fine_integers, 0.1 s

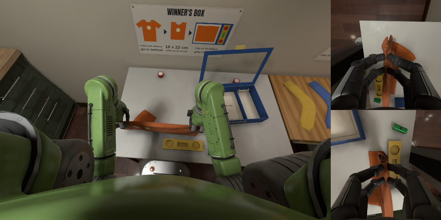R 320 -124 161, -13 0 -99, -99 0 13, 0, tips 18 -9 143, 18 7 143, -18 8 143, -18 -8 143. L 311 222 183, -6 0 -100, 100 0 -6, 0, tips 18 9 144, 18 -7 142, -18 -8 143, -18 8 143. Base. Camera 93 4 789, 44 3 -90, 7 -100 0
31997,-12400,16062,21526,-21621,-1407,0,1811,-914,14335,1842,667,14287,-1842,805,14349,-1842,-833,14340,31145,22174,18333,-21954,-21908,634,0,1847,897,14353,1842,-662,14239,-1842,-780,14328,-1842,761,14322,0,0,0

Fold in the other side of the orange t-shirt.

31915,-12413,16048,21521,-21614,-1410,0,1814,1669,12738,1842,-2940,11673,-1842,-2906,11701,-1842,2856,11717,31064,22086,18477,-21955,-21896,588,0,1846,-1651,12827,1842,2753,11819,-1842,2918,11699,-1842,-2929,11704,18,-7,-1
